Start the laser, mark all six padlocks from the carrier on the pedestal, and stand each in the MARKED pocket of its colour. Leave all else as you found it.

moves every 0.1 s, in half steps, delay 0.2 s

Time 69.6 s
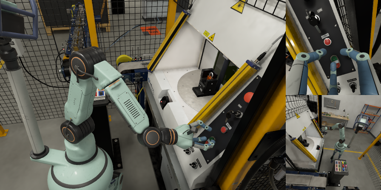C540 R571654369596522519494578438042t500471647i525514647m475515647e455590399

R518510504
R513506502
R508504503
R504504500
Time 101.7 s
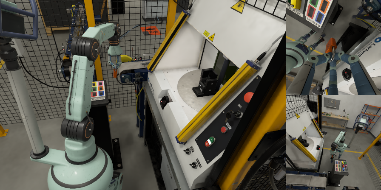C540 R456671527502599484597502523000t500491646i506503643m494502643e437603454

R424546540
R434556533
R450564526
R463570520
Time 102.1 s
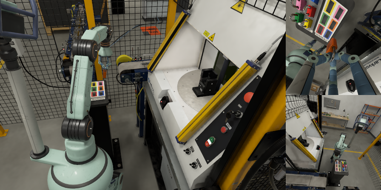C540 R438680536497598481597507522000t500491646i506503643m494502643e432610463

R473574512
R485568506501500502500
R493558504
R496546502
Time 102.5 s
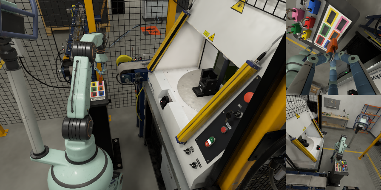C540 R430696540497598481597508522000t500491646i506503643m494502643e430615468

R500528500
R500514500
R500506500
R500502500
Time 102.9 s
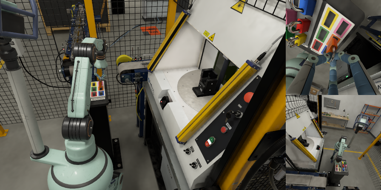C540 R429705540496598481597508522000t500491646i506503643m494502643e430617470

hold
hold
hold
hold
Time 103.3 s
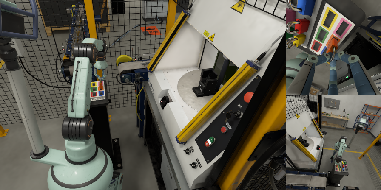C540 R429706540496598481597508523000t500491646i506503643m494502643e430617470

hold
hold
hold
hold
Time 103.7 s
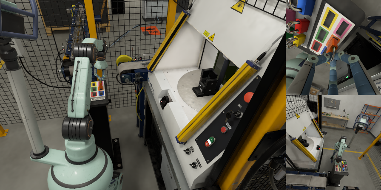C540 R429706540496598481597508523000t500491646i506503643m494502643e430617470

hold
R502502499
R501506497
R501506497
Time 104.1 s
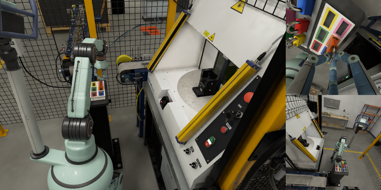C540 R429706540496598481597508523000t500491646i506503643m494502643e430617470

R501506497
R501506497
R499506498
R500506500
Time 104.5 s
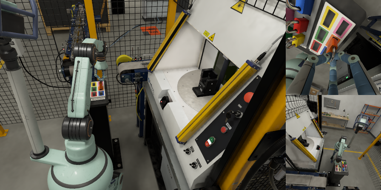C540 R430707540496598481597508523000t500491646i506503643m494502643e430617470

R503506501
R506504503
R508502503502500499500
R502502499509500491500
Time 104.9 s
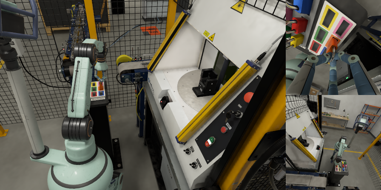C540 R430709540496598481597508523000t500491646i506503643m494502643e430617471

R494504497515500481500
R487504493518500475500
R485506492521502471500
R485506492523502470500
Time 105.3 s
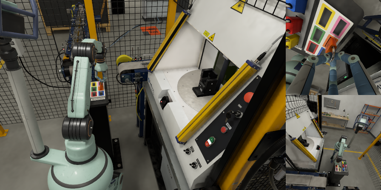C540 R430710540506599489597497523000t500491646i506503643m494502643e427613466

R485504492520500474500
R490500494512500485500
hold
hold
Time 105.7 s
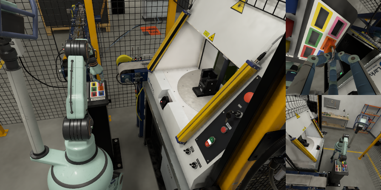C540 R427711539525597503595475520000t500491646i506503643m494502643e422608461

hold
Rt500491501i509506504m491507504
R500498500t500479501i520512504m480513504
R500496500t500478500i521513503m479513503
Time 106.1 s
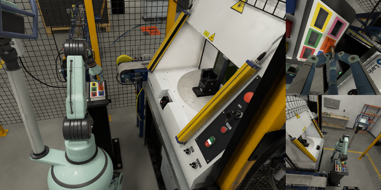C540 R428711539526596504594473519000t500491646i506503643m494502643e422608461

R500494500t500484499i515509501
R498494501t500494499m493504500
R497492499t500498500
R497490499
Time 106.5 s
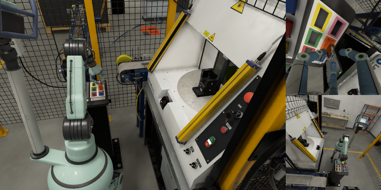C540 R427710539526596504594473519045t500469646i526515646m474515646e422608461

R497486499
R496480500t500501500
R496474500
R495462498
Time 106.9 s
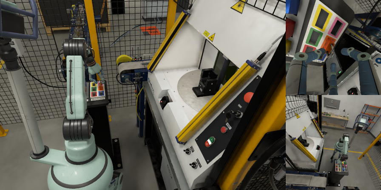C540 R427707538526596504594473519048t500468646i528516646m473516646e422607460

R488452495499500498500
R465452485500500496500
R439458471502500495500
R419472459501500493500
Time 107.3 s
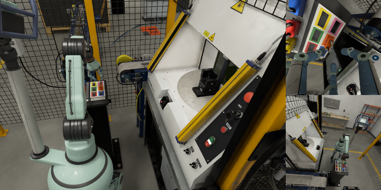C540 R424698538527596504594473519047t500469646i528516646m473516646e421604456

R410486453502500490500
R407492452502500490500
R406494450501500493500
R405494448501500493500
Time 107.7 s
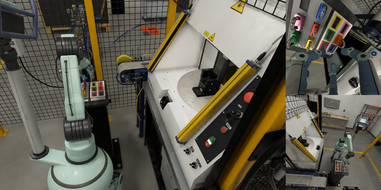C540 R407693529533594506592466519047t500469646i528516646m473516646e414600450

R409496451502500490500
R419506457503500492500
R439516466502500495500
R471522479
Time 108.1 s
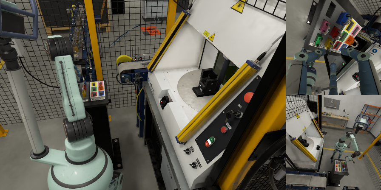C540 R386692518540591508590460518047t500469646i528516646m473516646e406600447

R497524495
R505518502
R505510502
hold
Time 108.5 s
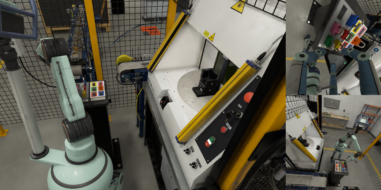C540 R381696514541591509589458518047t500469646i528516646m473516646e404601448

R500500500
hold
hold
R505514502t500505500i495497500m504497500
R514528504t500511500i490494500m510494500
